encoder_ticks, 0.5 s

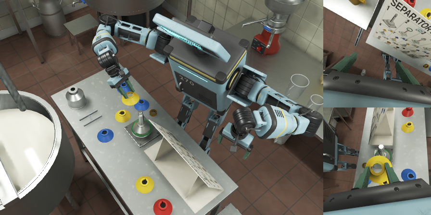R joints 133 73 -103 123 -54 70 -46, 371 -230 253, -3 57 -82, 100 4 -1, 43. L joints 151 68 -105 113 114 -107 46, 380 360 333, 0 0 -100, 0 -100 0, 110. Torso joints 466. Base. Camera 1051 489 1411, -49 -36 -79, -61 79 1
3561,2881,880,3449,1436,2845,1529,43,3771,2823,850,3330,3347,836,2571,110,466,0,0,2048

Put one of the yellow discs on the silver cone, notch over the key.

3526,2723,869,3452,1361,2701,1687,30,3767,2823,847,3331,3345,839,2572,110,468,0,0,2048
